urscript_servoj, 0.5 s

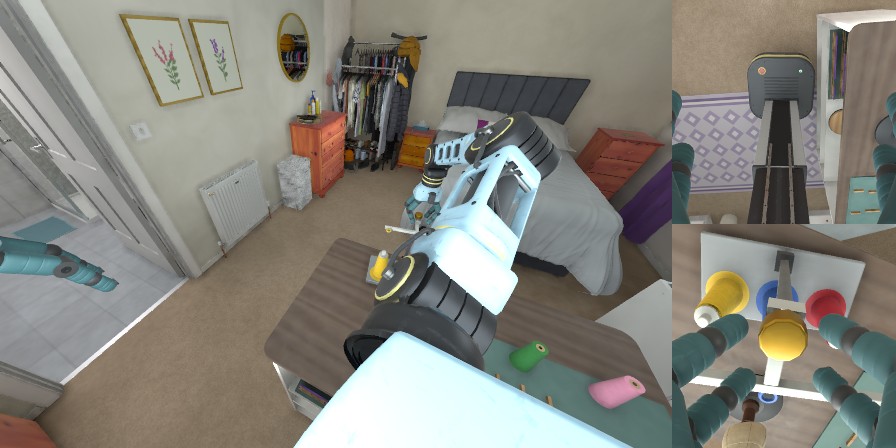R joints 29 116 -81 64 138 -63 93, 164 -754 295, 0 0 -100, -91 -42 0, 39, tips 19 -28 130, 19 28 131, -19 26 131, -19 -26 130. L joints 129 10 -100 78 -53 96 -23, 451 -14 546, 0 0 -100, 0 -100 0, 112, tips 19 66 131, 19 -66 131, -19 -66 131, -19 66 131. Torso joints 931. Base. Head -60 39. Camera 119 -77 772, 37 -67 -64, -87 -50 1
servoj([0.5073, 2.0297, -1.4094, 1.1125, 2.4098, -1.0919, 1.6158]) # right
rq_move(166) # right
set_thumb([0.019, -0.028, 0.130]) # right
set_index([0.019, 0.028, 0.131]) # right
set_middle([-0.019, 0.026, 0.131]) # right
set_ring([-0.019, -0.026, 0.130]) # right
servoj([2.2562, 0.1725, -1.7369, 1.3556, -0.9185, 1.6759, -0.4085]) # left
rq_move(0) # left
set_thumb([0.019, 0.066, 0.131]) # left
set_index([0.019, -0.066, 0.131]) # left
set_middle([-0.019, -0.066, 0.131]) # left
set_ring([-0.019, 0.066, 0.131]) # left
set_torso([0.931])
set_base([0.000, 0.000, 0.0000])
set_head([-1.0514, 0.6889])

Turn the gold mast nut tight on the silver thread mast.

servoj([0.6697, 1.9567, -1.4696, 0.9616, 2.3169, -1.1833, 0.3180]) # right
rq_move(167) # right
set_thumb([0.019, -0.028, 0.131]) # right
set_index([0.019, 0.027, 0.131]) # right
set_middle([-0.019, 0.027, 0.131]) # right
set_ring([-0.019, -0.027, 0.131]) # right
set_head([-1.0503, 0.6895])
